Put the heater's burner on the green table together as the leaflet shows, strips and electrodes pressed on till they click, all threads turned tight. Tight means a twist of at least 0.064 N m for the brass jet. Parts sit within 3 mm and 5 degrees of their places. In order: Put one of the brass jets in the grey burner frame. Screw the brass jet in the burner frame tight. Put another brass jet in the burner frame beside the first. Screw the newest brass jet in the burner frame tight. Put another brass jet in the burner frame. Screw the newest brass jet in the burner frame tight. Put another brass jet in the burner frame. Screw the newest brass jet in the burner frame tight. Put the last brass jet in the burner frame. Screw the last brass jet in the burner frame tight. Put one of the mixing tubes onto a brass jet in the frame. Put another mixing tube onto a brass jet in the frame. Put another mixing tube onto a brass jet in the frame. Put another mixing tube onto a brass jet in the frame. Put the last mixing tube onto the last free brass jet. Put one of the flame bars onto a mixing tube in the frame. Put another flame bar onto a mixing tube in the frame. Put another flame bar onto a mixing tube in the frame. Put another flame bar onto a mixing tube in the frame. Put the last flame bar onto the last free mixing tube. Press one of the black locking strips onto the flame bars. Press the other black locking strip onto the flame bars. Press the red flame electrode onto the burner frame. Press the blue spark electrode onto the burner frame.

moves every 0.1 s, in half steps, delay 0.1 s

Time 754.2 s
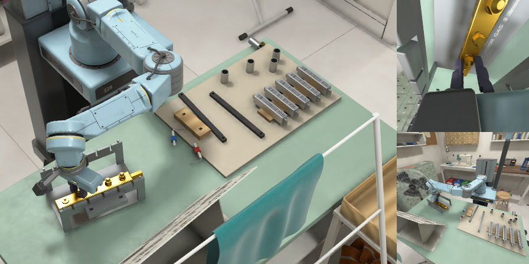C549 R432833487500600500589500454020e486790548

R500500490500388500500
R504500490500388500500e483452503
R504500490500386500500e483458503
R505500493500386500500e481454505
R507500493500388500500e479452507
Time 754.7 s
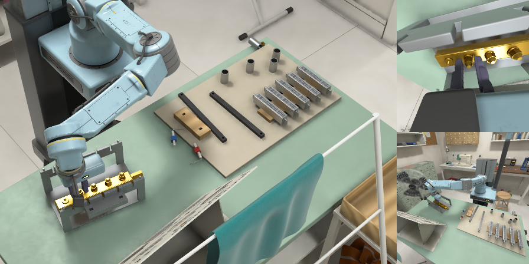C549 R432833484500600500582500558020e482776549

R509498495500390500500e479454507
R511498498500390500500e477456506
R510500502500388500500e476456508
R510500504500386500500e474458508
R510500504502386500500
